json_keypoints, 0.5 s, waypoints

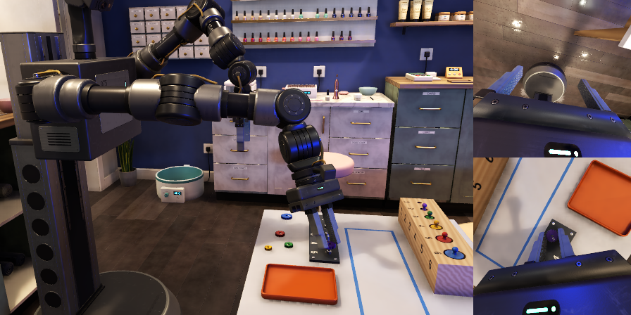R 766 -387 784, 32 -35 -88, -75 -66 0, 24. L 526 29 881, 0 0 -100, 0 -100 0, 110. Camera 713 -1145 1182, -17 94 -28, 99 17 -2
{"right": {"points": [727.8, -344.9, 889.9, 782.1, -372.7, 784.3, 749.2, -401.8, 784.2]}, "left": {"points": [526.2, 29.1, 1001.5, 526.2, -35.9, 881.5, 526.2, 94.1, 881.5]}}

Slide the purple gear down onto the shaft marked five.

{"right": {"points": [727.8, -345.1, 880.0, 773.3, -380.5, 774.3, 758.0, -394.0, 774.2]}, "left": {"points": [525.7, 28.3, 1000.5, 525.7, -36.6, 880.4, 525.6, 93.4, 880.5]}}
